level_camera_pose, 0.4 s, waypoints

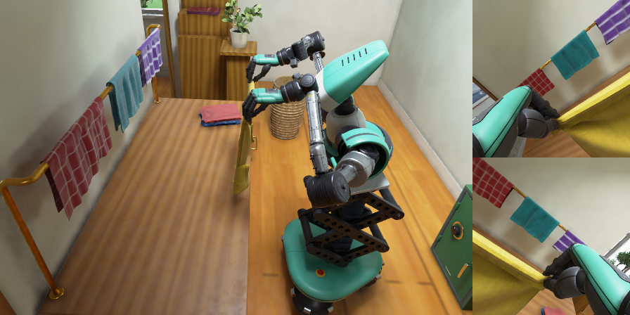R 72 557 1300, -48 88 2, -88 -48 5, 0, tips 14 38 125, 23 50 126, 2 48 126, -13 47 121, -28 49 109. L 55 557 1006, -47 88 2, 88 47 -5, 0, tips 14 -39 125, 24 -50 126, 4 -51 126, -12 -47 122, -27 -48 109. Base. Camera 1737, 1 59 81, 100 -2 0
R518639575452588502412452505000t500500500i500500500m500500500r500500500l500500500 L514639501453588502588547495000t500500500i500500500m500500500r500500500l500500500 B500500500

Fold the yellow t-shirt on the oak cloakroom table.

R524629575444583503417444505000t505531485i496481491m503491495 L520629501445583502583555495000t504466484i495517492m501510495
